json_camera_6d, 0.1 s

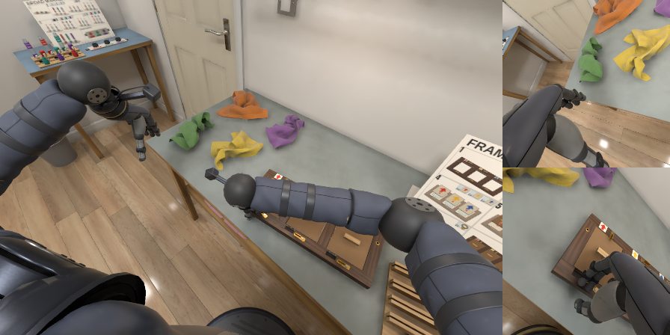R 5 138 633, -10 76 65, 57 -49 66, 19, tips 15 29 125, 24 65 126, 6 63 125, -10 40 66, -21 39 60. L -280 -66 567, 1 77 64, 6 64 -77, 96, tips 15 12 123, 21 -106 124, 4 -106 125, -13 -107 122, -28 -104 102. Base. Camera 611, 0 -66 -75
{"right": {"position": [0.005, 0.138, 0.633], "rotation": [-0.818, -0.434, 0.377, 0.566, -0.490, 0.663], "gripper": 0.019, "thumb": [0.015, 0.029, 0.125], "index": [0.024, 0.065, 0.126], "middle": [0.006, 0.063, 0.125], "ring": [-0.010, 0.040, 0.066], "little": [-0.021, 0.039, 0.060]}, "left": {"position": [-0.280, -0.066, 0.567], "rotation": [0.998, -0.044, 0.043, 0.062, 0.641, -0.765], "gripper": 0.096, "thumb": [0.015, 0.012, 0.123], "index": [0.021, -0.106, 0.124], "middle": [0.004, -0.106, 0.125], "ring": [-0.013, -0.107, 0.122], "little": [-0.028, -0.104, 0.102]}, "base": [0.000, 0.000, 0.000]}

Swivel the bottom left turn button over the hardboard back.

{"right": {"position": [0.018, 0.129, 0.643], "rotation": [-0.818, -0.435, 0.377, 0.566, -0.490, 0.663], "gripper": 0.020, "thumb": [0.015, 0.030, 0.125], "index": [0.024, 0.065, 0.126], "middle": [0.006, 0.064, 0.126], "ring": [-0.010, 0.040, 0.066], "little": [-0.021, 0.039, 0.059]}, "left": {"position": [-0.280, -0.066, 0.568], "rotation": [0.998, -0.044, 0.043, 0.062, 0.641, -0.765], "gripper": 0.096, "thumb": [0.015, 0.012, 0.123], "index": [0.021, -0.106, 0.124], "middle": [0.004, -0.106, 0.125], "ring": [-0.013, -0.107, 0.122], "little": [-0.028, -0.104, 0.102]}, "base": [0.000, 0.000, 0.001]}
